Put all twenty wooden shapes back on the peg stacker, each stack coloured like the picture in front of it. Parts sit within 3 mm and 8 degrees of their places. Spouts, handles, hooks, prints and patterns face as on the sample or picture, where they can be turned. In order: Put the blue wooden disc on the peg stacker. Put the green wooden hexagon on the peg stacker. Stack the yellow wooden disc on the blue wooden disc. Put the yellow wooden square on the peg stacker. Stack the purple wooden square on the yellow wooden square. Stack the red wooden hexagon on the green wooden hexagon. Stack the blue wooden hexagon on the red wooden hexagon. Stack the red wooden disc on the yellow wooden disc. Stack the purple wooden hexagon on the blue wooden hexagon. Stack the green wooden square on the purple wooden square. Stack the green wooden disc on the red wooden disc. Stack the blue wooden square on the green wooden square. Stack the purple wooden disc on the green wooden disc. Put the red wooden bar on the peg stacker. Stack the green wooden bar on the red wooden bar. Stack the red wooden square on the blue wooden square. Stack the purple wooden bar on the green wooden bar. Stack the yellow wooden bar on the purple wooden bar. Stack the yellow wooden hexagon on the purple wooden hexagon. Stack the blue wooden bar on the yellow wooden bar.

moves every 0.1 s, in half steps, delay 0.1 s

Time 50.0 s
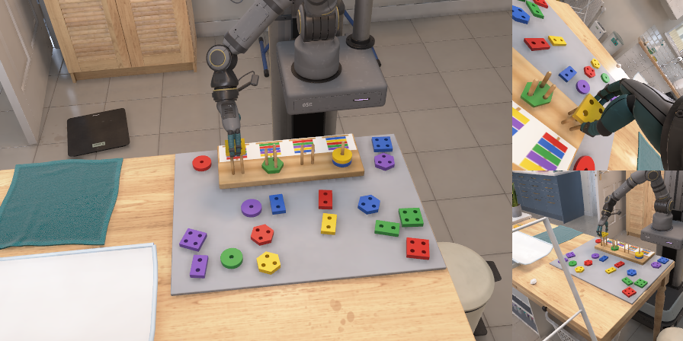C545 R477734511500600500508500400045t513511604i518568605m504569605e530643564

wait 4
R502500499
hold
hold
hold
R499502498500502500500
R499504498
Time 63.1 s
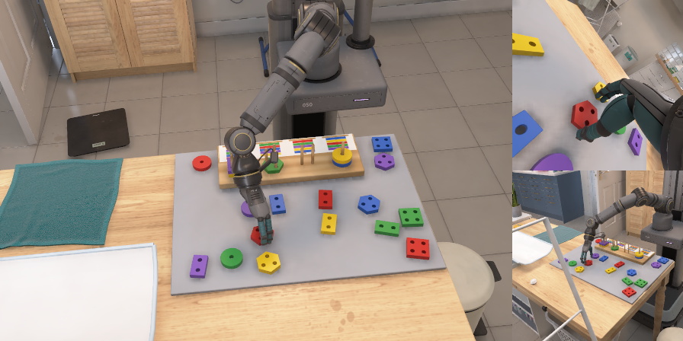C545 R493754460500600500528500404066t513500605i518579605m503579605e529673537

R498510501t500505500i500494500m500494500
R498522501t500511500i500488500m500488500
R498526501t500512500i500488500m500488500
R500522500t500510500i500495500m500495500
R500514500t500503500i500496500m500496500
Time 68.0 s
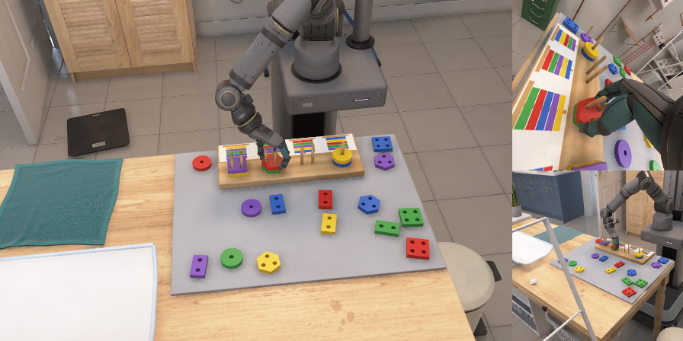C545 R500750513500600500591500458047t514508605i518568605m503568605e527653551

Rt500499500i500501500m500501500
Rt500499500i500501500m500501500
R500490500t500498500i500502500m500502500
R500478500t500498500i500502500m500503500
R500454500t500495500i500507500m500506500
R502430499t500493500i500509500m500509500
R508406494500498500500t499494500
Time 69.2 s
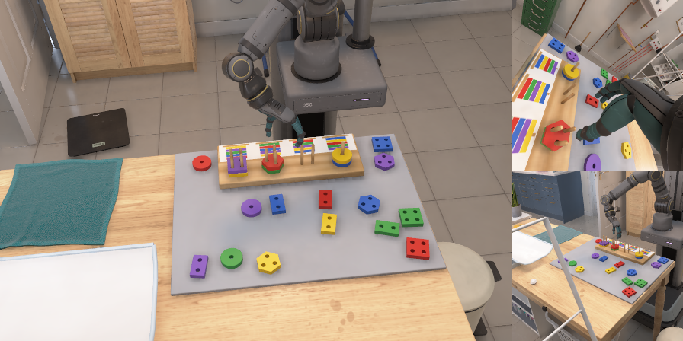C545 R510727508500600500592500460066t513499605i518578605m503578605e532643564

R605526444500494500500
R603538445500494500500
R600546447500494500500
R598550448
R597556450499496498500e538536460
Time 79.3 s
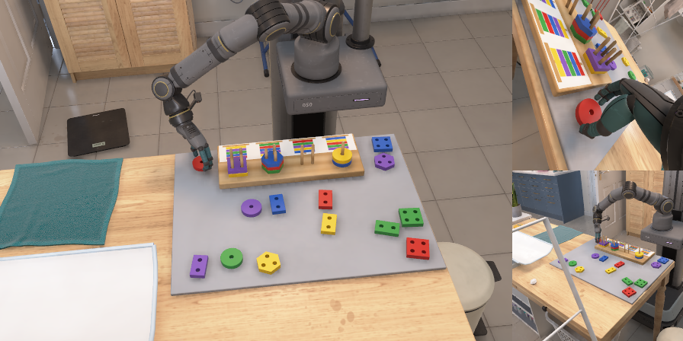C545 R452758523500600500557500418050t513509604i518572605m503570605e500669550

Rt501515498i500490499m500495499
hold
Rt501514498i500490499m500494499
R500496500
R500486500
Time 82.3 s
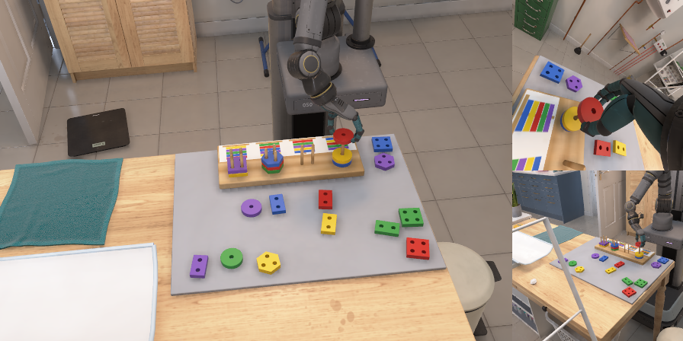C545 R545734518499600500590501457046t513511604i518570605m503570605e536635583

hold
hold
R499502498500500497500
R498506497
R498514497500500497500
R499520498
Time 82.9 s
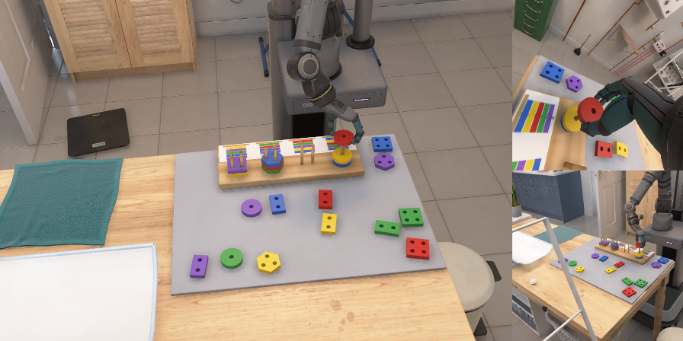C545 R545735517500600500591500458046t513511604i518570605m503570605e537635581

R500524500
R498526501
R499532498
R499536498
R499538498
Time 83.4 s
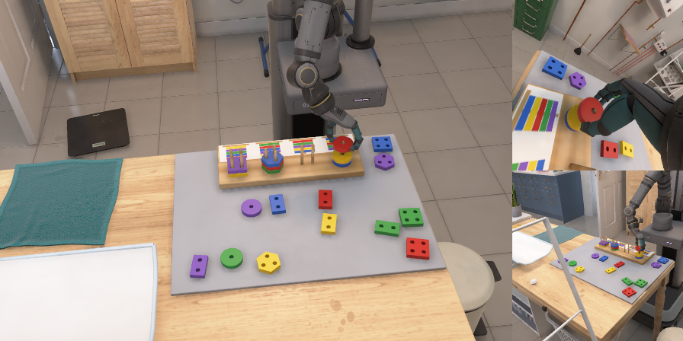C545 R545741517501600500591499458046t513511604i518570605m503570605e539637576

R498534501e518514470
R500526500
R500516500
hold
Ri498490499
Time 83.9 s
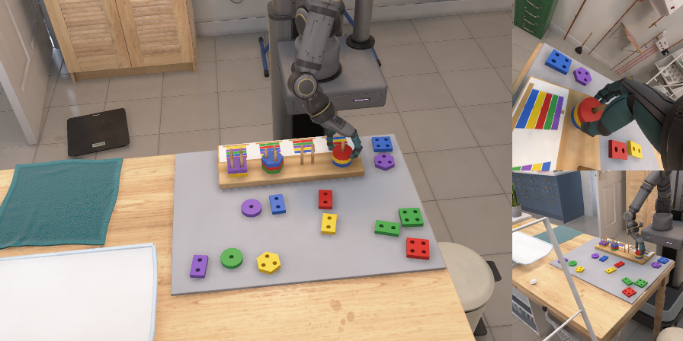C545 R545747517501600500591499458046t513511604i518570605m503570605e542640570

hold
hold
Rt501507500i500495500m501498500
R499500498t500501500i501500500m501500500
Rt500499500i501501500m500501500
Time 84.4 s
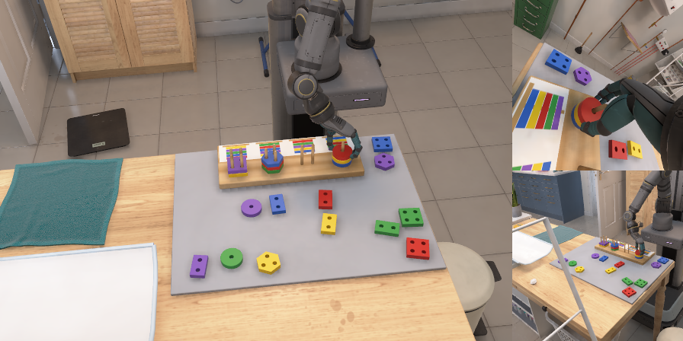C545 R545747517500600500591499458047t513511604i517570605m503570605e542640570

R499498498t500499500i501502500m500502500
R500490500t500498500i500502500m500502500
R500478500t500497500i500503500m500503500
R500452500500498500500t500491500i500508500m500508500
R507430500501496502500i500506500m500506500
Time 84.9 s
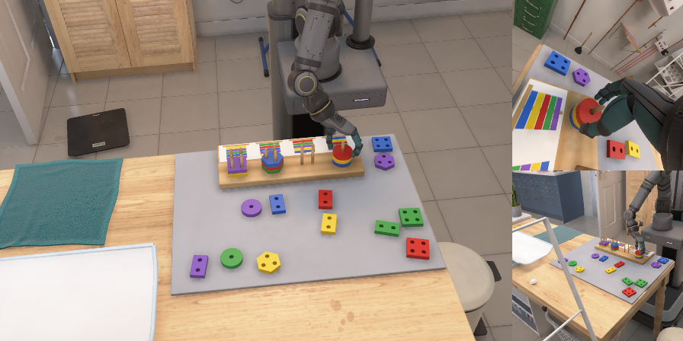C545 R545745517500600500591499458053t513508604i518574605m504573605e542639571

R543430501501486502500
R582450505500476500500
R611486506500468500500m500501500
R615518505500466500500
R601552506502468499500
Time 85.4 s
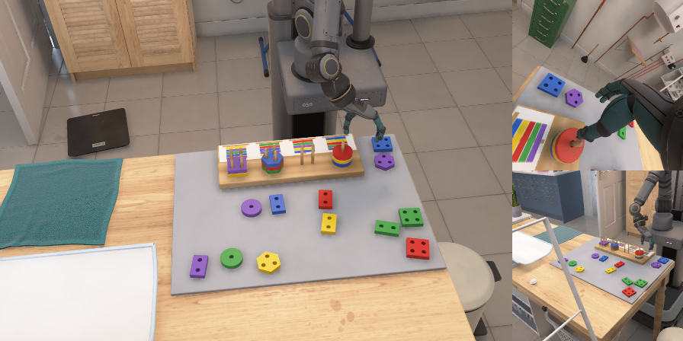C545 R560735518499600500596500472066t513500604i518579605m503578605e539636581

R578574505502470499500
R550580504499474498500
R528574502499478498500e548538443
R513556501499486498500
R503540500500490500500
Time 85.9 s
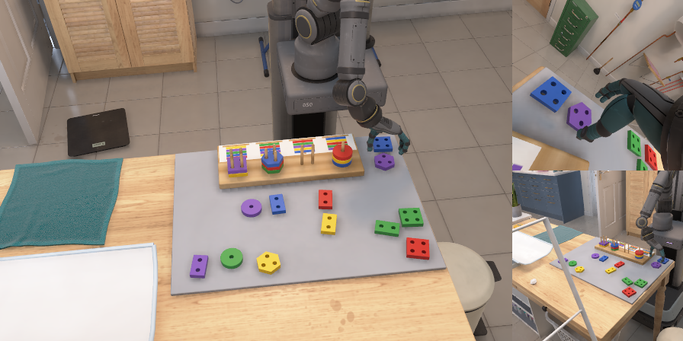C545 R574750519500600500600500492066t513500604i518579605m503579605e550642568

R500520500
hold
hold
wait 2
R497512500t500503500i500496500m500497500
R497522500t500509500i500490500m500492500
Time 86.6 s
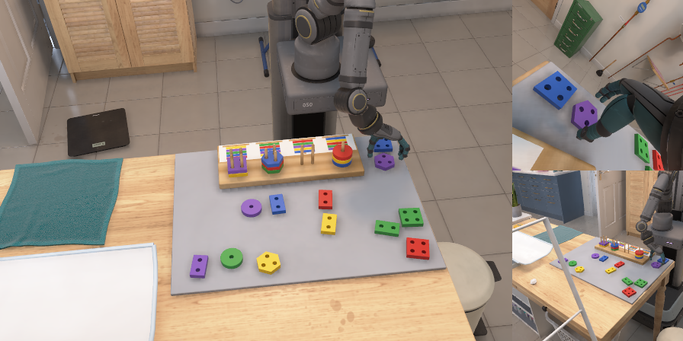C545 R574754519500600500600500496066t513500604i518579605m503579605e553645565

R499526498t500512500i500487500m500488500
R499522498t500501500i500499500m500498500
Rt500505500i500497500m500498500
R498506501t500507500i500496500m500499500
Rt500510500i499493500
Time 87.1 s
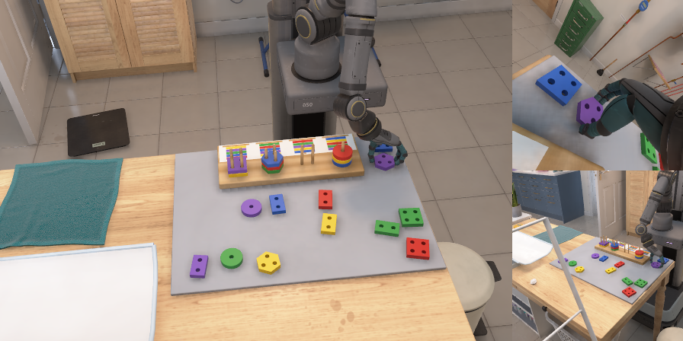C545 R574759519500600500600500496050t513508605i518570605m504571605e554648561

Rt500509499i499493499m500496499
R499500498t501511499i499492500
R499498498t501512498i500491499m500495499
R499486498t501513498i500490499
R497470500t501514498m500495500
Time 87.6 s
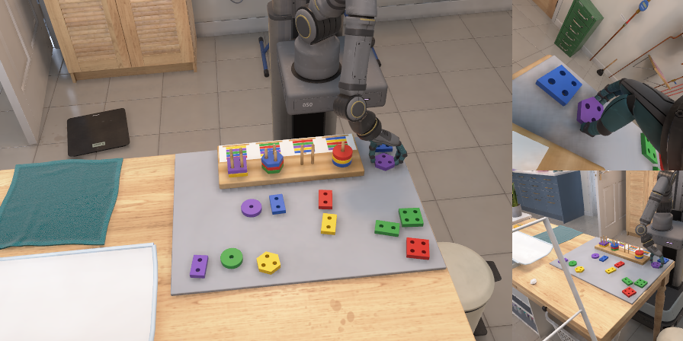C545 R574759519500600500600500496046t513511604i518568605m503569605e554648561

R490444500500504497500
R479422498500510497500
R452408495499514498500
R425406492500516500500
R400416491500518500500
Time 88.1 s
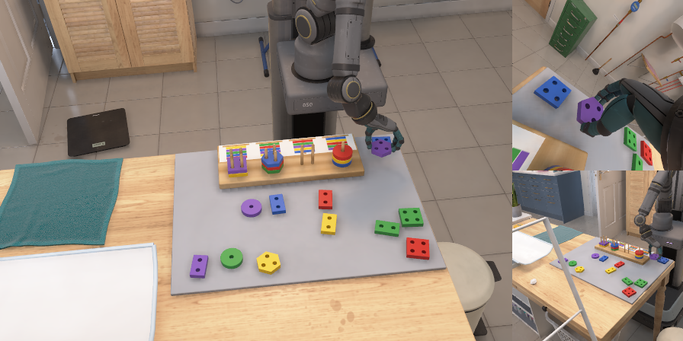C545 R569744518501600499599499490045t513510604i518568605m503569605e549641570

R386430489502518499500
R374446490503518500500
R370460488501518502500
R366472489501518502500e485502489
R365480487500518500500
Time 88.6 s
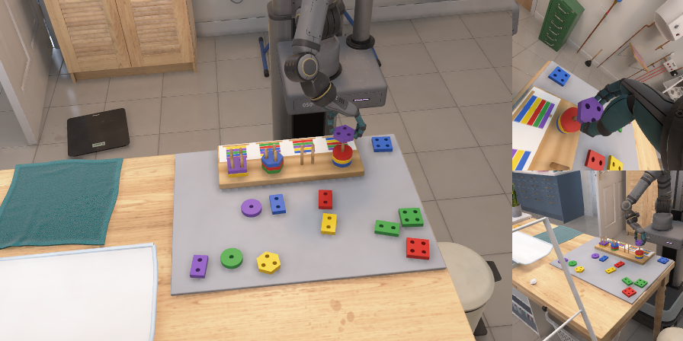C545 R543730517501600500597499476045t513510604i518568605m503569605e538636578

R365490487500518500500
R365498487500518500500
R370508488501518502500
R381514490501516502500
R404522490501512502500
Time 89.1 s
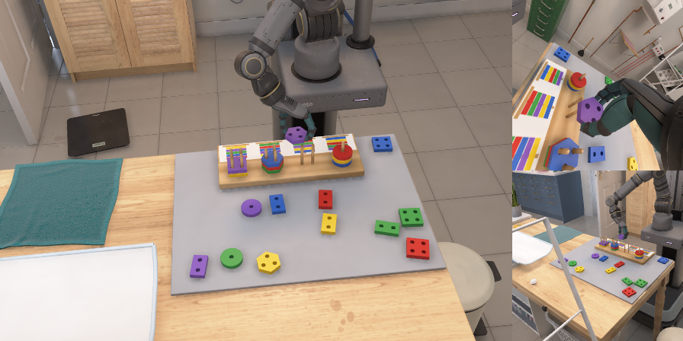C545 R513729514501600500593499462045t513510604i518568605m503569605e535640569

R426524494498510501500e481532450
R454524494498508501500e487524465
R475520496
R492514499
R497506500
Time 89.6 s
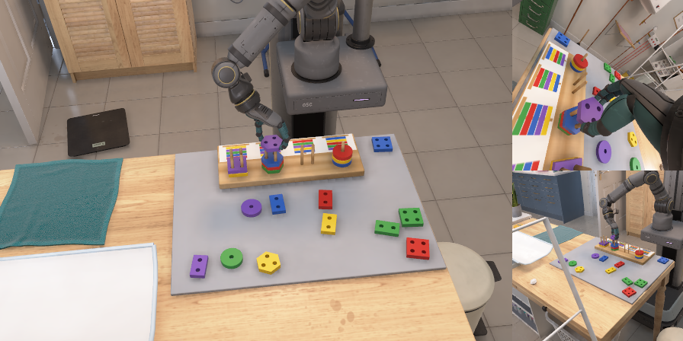C545 R500734513501600500590499456045t513510604i518568605m503569605e530646558

hold
hold
R500502500
R501506502500500503500
R501512502
R502518499
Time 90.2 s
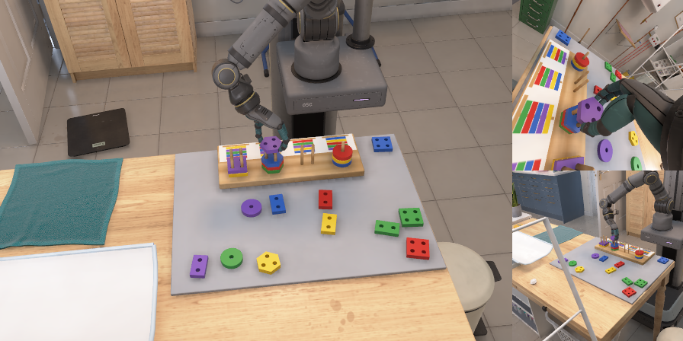C545 R500735513500600499590500456045t513510604i518568605m503569605e530646558

R500524500
R499530498
R500532500
R500532500
R500526500
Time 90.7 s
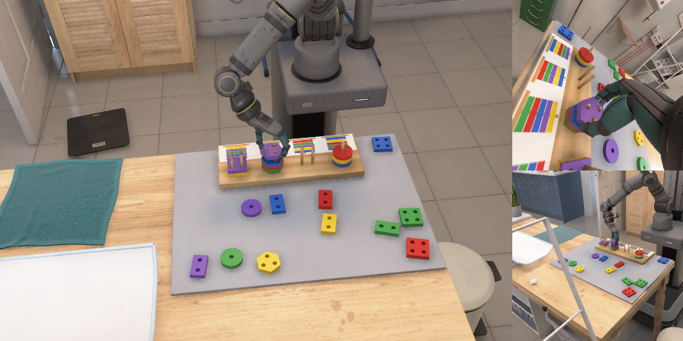C545 R500741513499600499590500456045t513510604i518568605m503569605e529648556

R500518500
hold
R499502498
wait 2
Rt501511499i500493499m500497499
R500498500t500504500i500498500m500499500
Rt500499500i500501500m500501500
Rt500499500i500501500m500501500
R500490500t500498500i500502500m500502500
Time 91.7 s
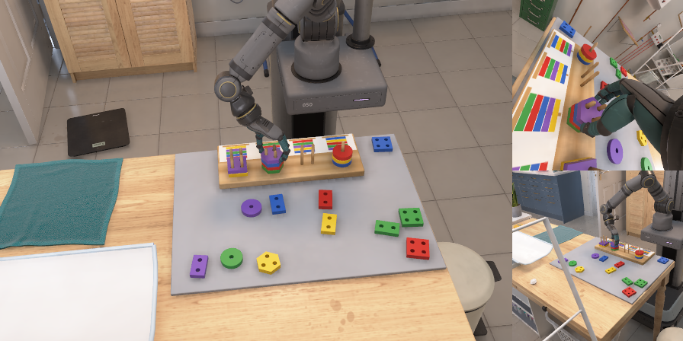C545 R500744513499600499590500456047t513509604i518569605m503570605e529650554

R502478499502502499500t500498500i500502500m500503500
R505454496502506499500t500494500i500505500m500506500
R516436491502512499500t500492500i500508500m500507500e520470538
R544436476502522499500e531464549
R575452460502530499500e540464555
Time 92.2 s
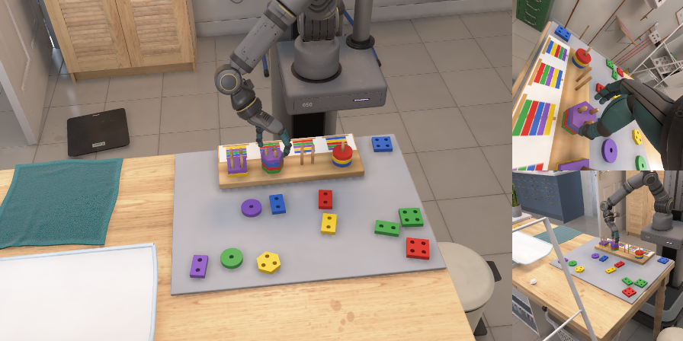C545 R501737513500600500588500453058t512504605i518574605m503576605e530647558

R600476450500536500500e539468553
R609492446499540498500e537474547
R611506445499540498500
R609514443499540498500
R609520443500540500500
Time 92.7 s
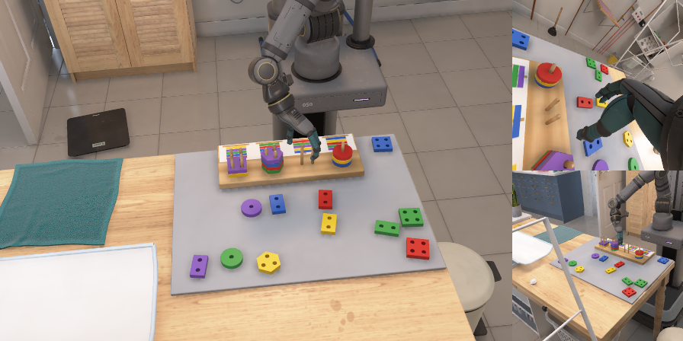C545 R521732502500600500573500431066t512500604i518578605m503578605e539640568

R609524443500540500500
R609528446500540500500
R606530445499540498500
R606532445497540500500e560526484
R606534445498538501500
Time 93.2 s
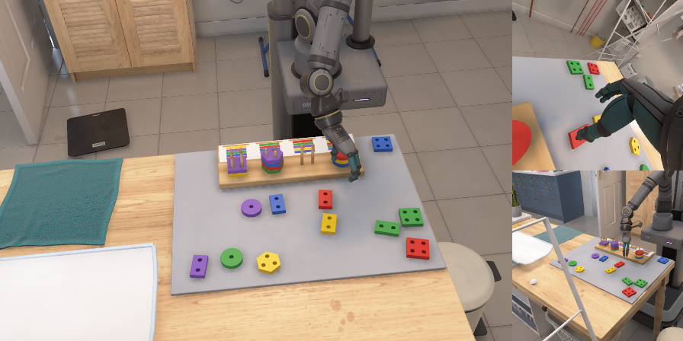C545 R545737490500600501548500412066t512500604i518579605m503578605e547641569

R606538445498538501500
R603540445500538500500
R600542447499538498500
R592540450497536500500
R578538458498530501500
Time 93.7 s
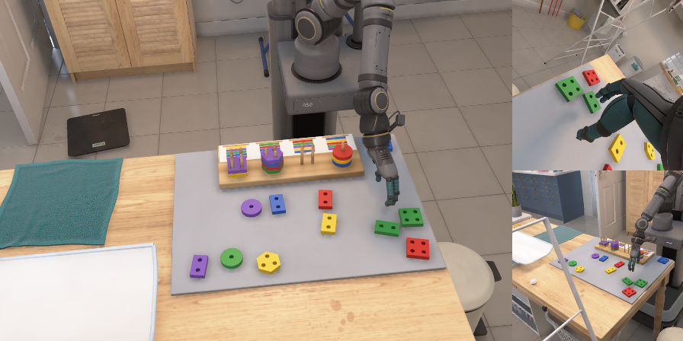C545 R569746477500600501520501402066t512500604i518579605m503578605e565651564

R564534466498524501500
R544528478500518500500
R527522486499514498500
R513514493
hold
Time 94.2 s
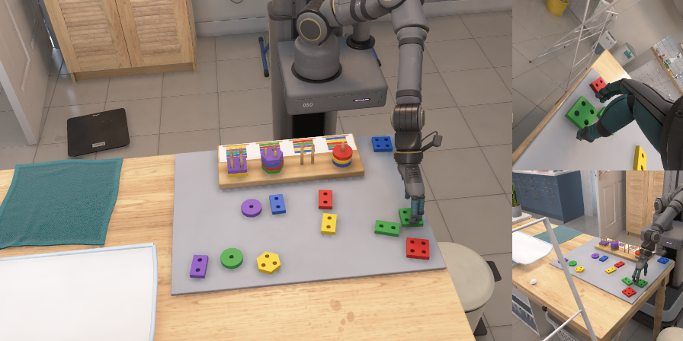C545 R582753470500600500502500400066t512500604i518579605m503578605e581667564

hold
hold
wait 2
R496498501
R494498499
hold
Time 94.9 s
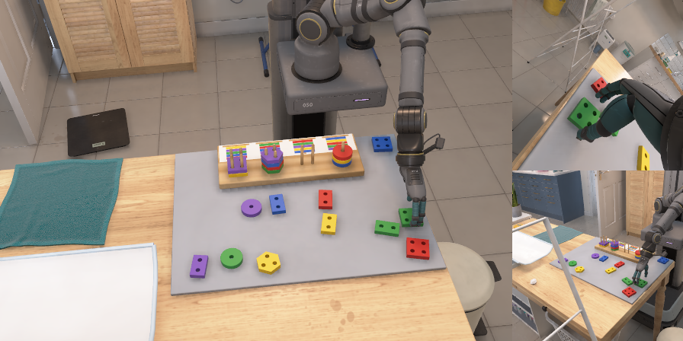C545 R583754470500600500500500400066t512500604i518579605m503578605e582668564

hold
hold
R498512501t500503500i500497500m500497500
R498522501t500508500i500491500m500492500
R497528500t500512500i500488500m500488500
R499522498t500505500i500497500m500496500
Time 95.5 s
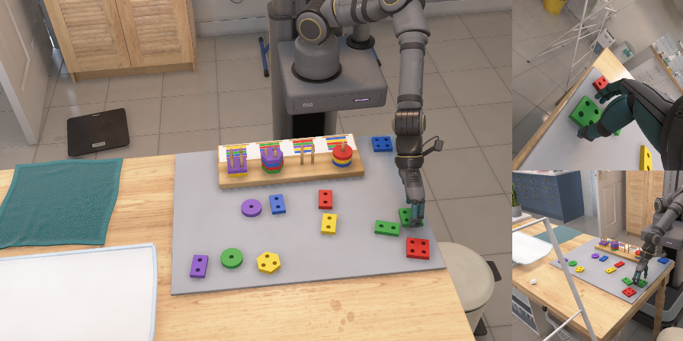C545 R582756470500600500500500400056t513504605i518573605m503574605e582669564

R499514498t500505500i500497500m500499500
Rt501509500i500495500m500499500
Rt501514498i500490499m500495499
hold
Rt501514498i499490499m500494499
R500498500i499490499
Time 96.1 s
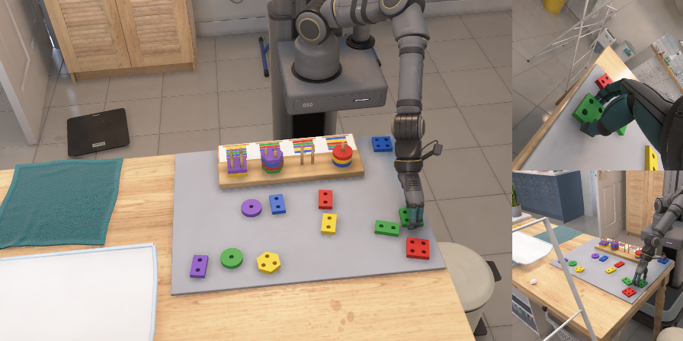C545 R582759470500600500500500400045t513511604i518569605m503569605e581670562

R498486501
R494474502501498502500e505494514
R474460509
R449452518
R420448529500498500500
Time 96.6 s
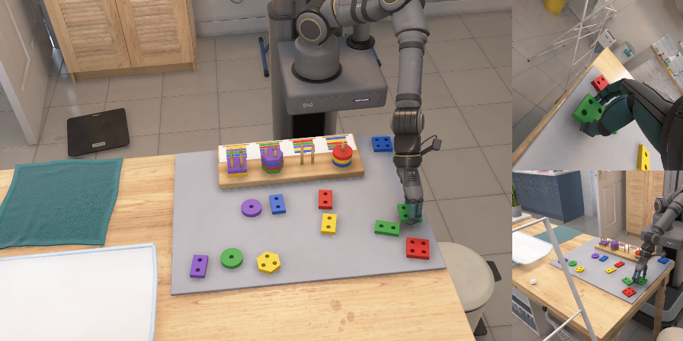C545 R580754471499600500501500400045t513511604i517568605m503569605e581668564

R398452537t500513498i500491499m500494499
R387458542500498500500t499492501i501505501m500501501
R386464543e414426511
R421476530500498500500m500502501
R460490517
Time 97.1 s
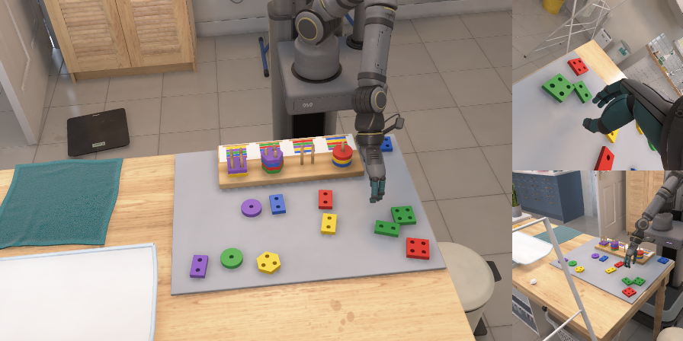C545 R558744479500600500502500400035t513516604i518564605m503565605e565650566

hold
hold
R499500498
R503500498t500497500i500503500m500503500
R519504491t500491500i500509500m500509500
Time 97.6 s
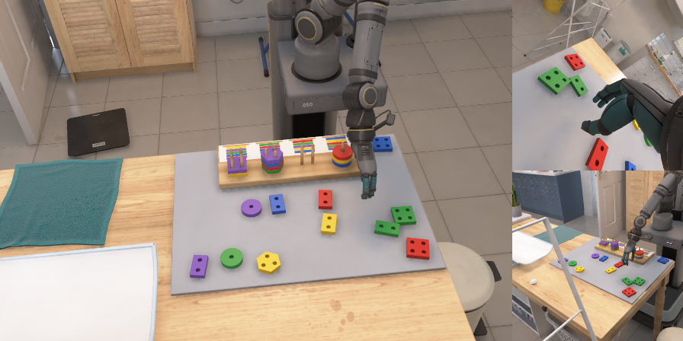C545 R555744481500600500503500400039t512513604i518565605m503565605e561647567

R537508486t500487500i500513500m500513500
R557514476500498500500
R572518473
R578524471
R575528470500498500500
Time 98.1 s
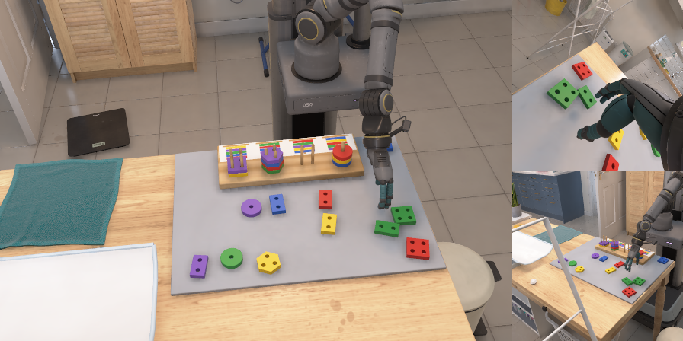C545 R566746476499600500504500400065t512501604i518578606m503578606e568653566

R563530474
R549530479500498497500
R531526488500498497500
R515522494
hold
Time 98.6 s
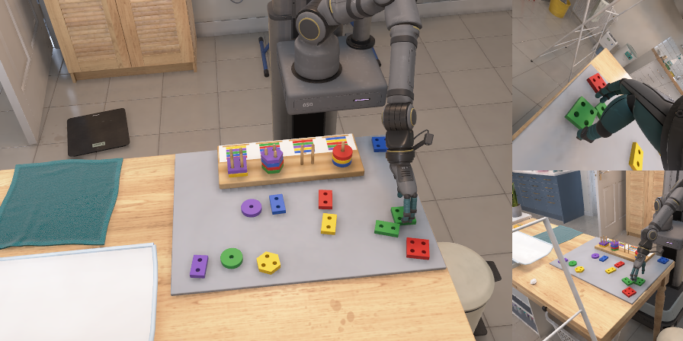C545 R578753472500600500505500400066t512500604i518578606m503578605e577663563

hold
hold
R497510500498500501500t500502500m500499500
R498520501t500508500i500494500m500494500
R498524501t500513500i500489500m500488500e500510490
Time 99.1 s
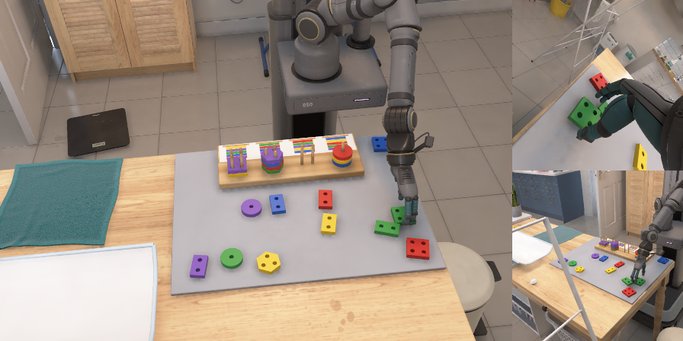C545 R578755471500600500506500400065t512501604i518578606m503578605e577663562

R500520500i500489500m500488500e500510490
R499512498t500505500i500496500m500495500e501506494
Rt500499500e499504496
Rt501506500i499498500m500498499
Rt501512499i499494499m500496499
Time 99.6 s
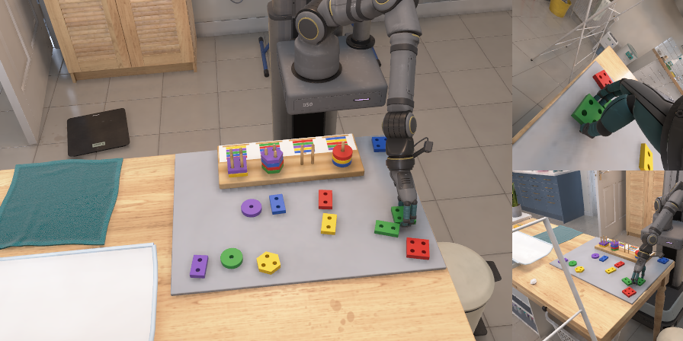C545 R578758471500600500506500400048t513508604i518570606m503569606e577665560

Rt501516498i499491499m500495499
hold
Ri500491499m500494499
R500500500t500514498
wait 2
R498486501
R494472502
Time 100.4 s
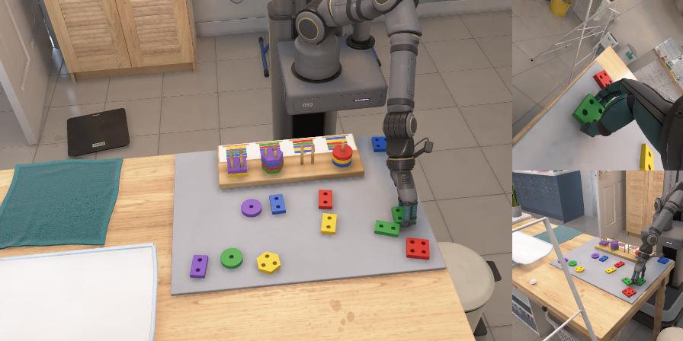C545 R579759471500600500506500400045t513511604i518568605m503568605e577665560

R469460512
R439456522499498498500
R407456533e426426507
R389458541502496499500e413426509
R380460545e413434516
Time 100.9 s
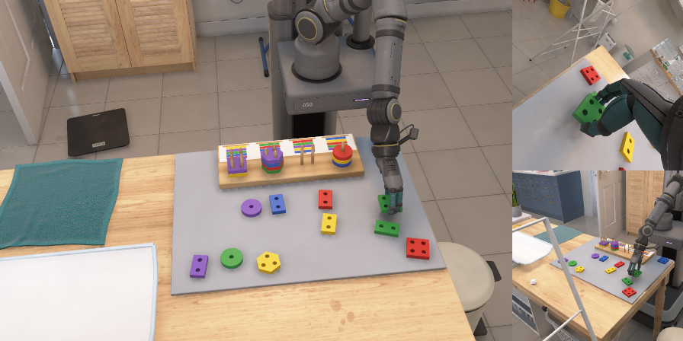C545 R567750476500600499507499400045t513511604i518568605m503568605e569656562

R375462546e414442521
R375466546500498500500e424452525
R375468549500496500500
R375470549
R374472547
